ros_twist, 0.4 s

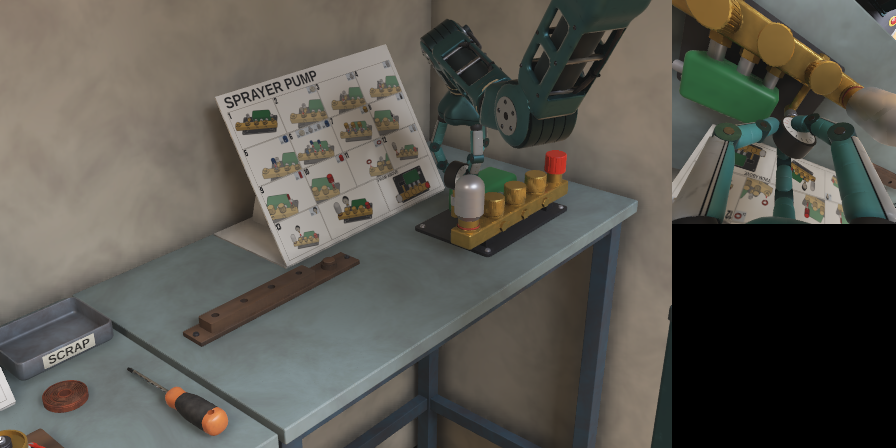R 496 -218 106, 1 5 -100, -6 100 4, 19, tips 0 -15 151, 16 9 152, -16 9 152. Base. Camera -438 897 707, 68 -59 -44, -67 -74 -3

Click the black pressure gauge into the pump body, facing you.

twist: {linear: {x: 0.000, y: 0.000, z: 0.000}, angular: {x: 0.00, y: 0.00, z: 0.00}}
gripper: {position: 0.022}
thumb: {thumb_x: 0.000, thumb_y: -0.046, thumb_z: 0.025}
index: {index_x: 0.070, index_y: 0.034, index_z: 0.044}
middle: {middle_x: -0.065, middle_y: 0.039, middle_z: 0.041}
cmd_vel: {linear: {x: 0.000, y: 0.000}, angular: {z: 0.000}}
